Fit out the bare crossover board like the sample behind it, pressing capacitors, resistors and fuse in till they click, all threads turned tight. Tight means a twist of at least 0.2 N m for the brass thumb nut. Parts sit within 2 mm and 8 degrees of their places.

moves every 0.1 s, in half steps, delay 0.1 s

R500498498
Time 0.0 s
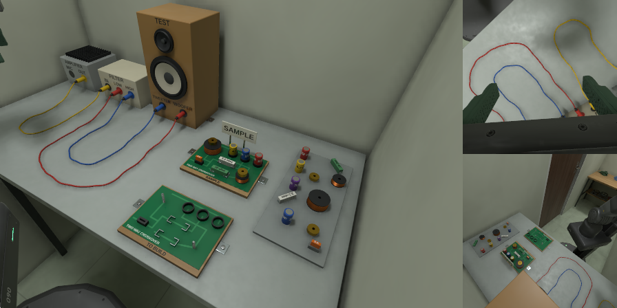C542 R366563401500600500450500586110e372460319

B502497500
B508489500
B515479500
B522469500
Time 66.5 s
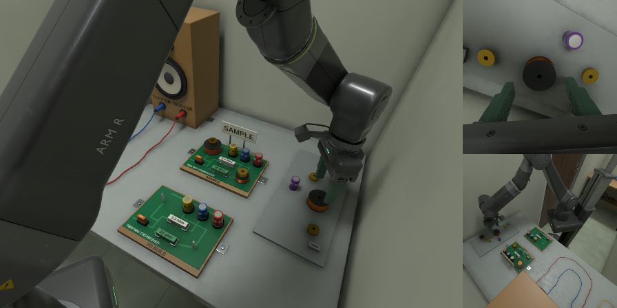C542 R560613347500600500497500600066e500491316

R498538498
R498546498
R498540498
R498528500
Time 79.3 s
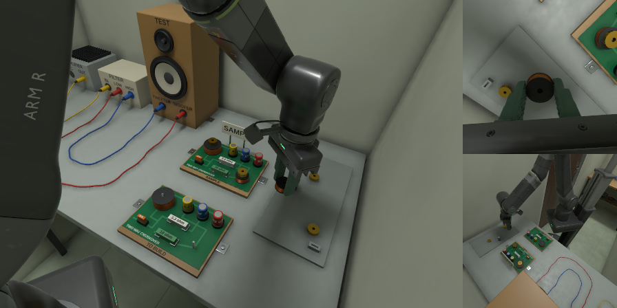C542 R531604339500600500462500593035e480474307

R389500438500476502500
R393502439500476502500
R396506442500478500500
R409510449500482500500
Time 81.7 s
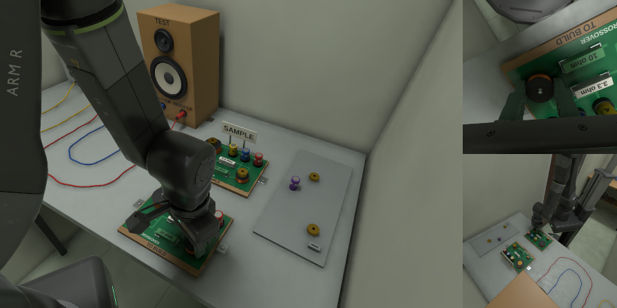C542 R488623315500600500435500576035e469474315

hold
hold
R498500498500500500510
R498500498500500500509
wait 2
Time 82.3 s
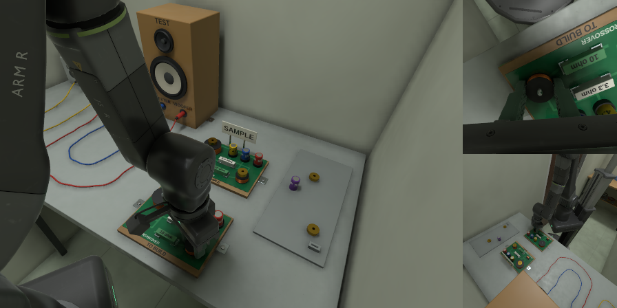C542 R487624315500600500435500576035e470475316

hold
hold
R500492500
R500480500
R500460498
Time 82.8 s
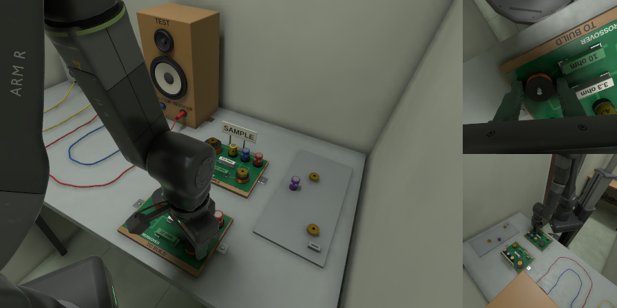C542 R487623315500600500435500576044e469474316

R502436498
R520428502
R554436508
R585454515500502502500
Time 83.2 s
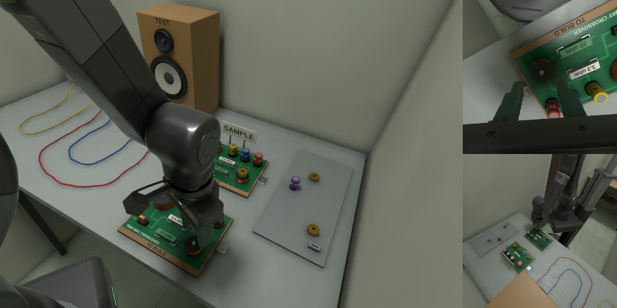C542 R491610315501600500434500576044e463465302

R604474519500504502500
R614488521500504500497
R618494522498504498500
R616498522498504498500
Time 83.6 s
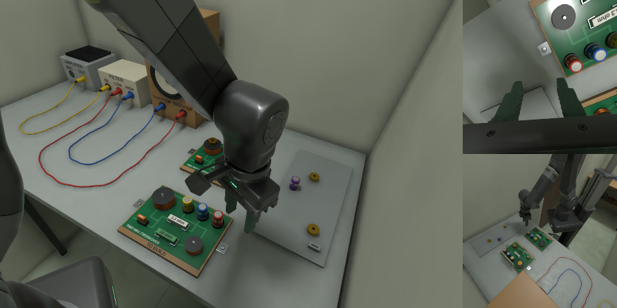C542 R513605320499600500436499577042e470466297

R614502521500504500500
R608506520
R598508518500502498500
R585514515500504498500
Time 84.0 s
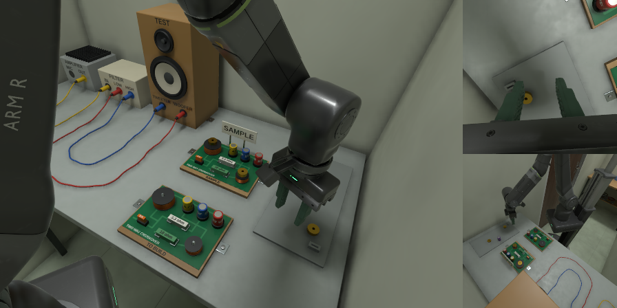C542 R537606324499600500438499579041e484473301

R573522512
R553526510
R530526505
R510520502
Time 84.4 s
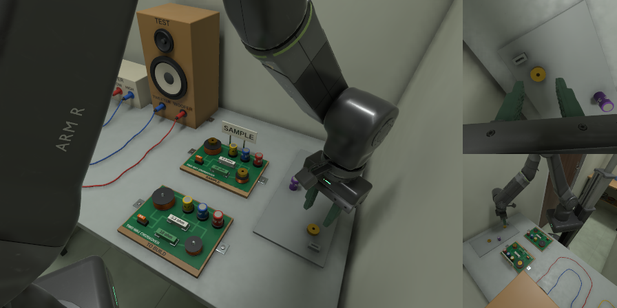C542 R552611327499600500440499580041e495481305

R502508500
hold
hold
hold
R498506500
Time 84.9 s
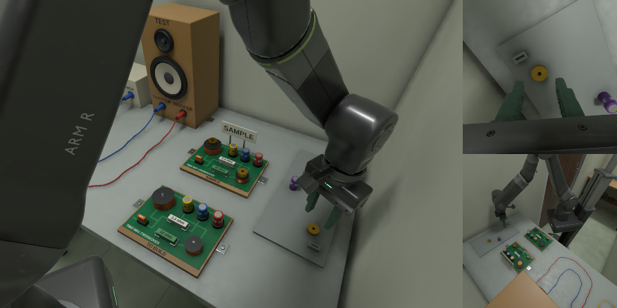C542 R552613327500600500440500580041e497483306

R498516498
R498530498
R498538498
R498540500
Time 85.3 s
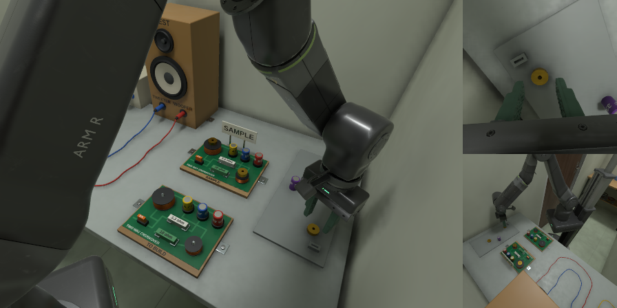C542 R552617327500600500440500580041e499485307

R498534500
R498526500
R498518500
hold
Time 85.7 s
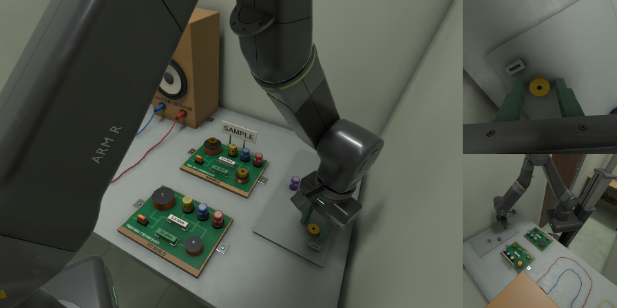C542 R552624327500600500440500580041e502489310

R498502498
R500498498500500498460
hold
hold
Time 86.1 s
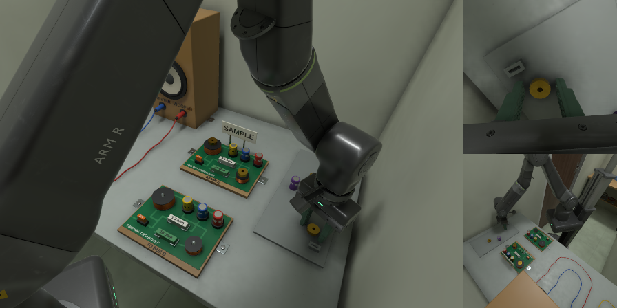C542 R552625327500600500440500580039e503490310

hold
hold
hold
R498486500
R498470500
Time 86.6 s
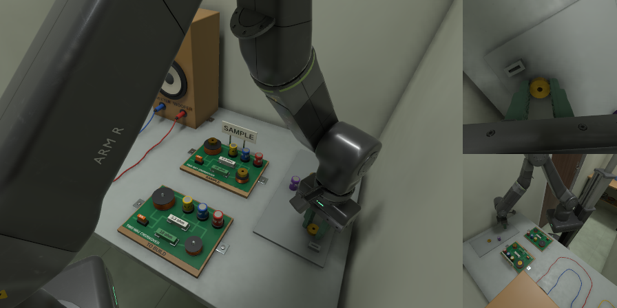C542 R552625327500600500440500580025e503490310

R496444499
R492424500500492502500
R468424505500464502500
R442438510500436500500
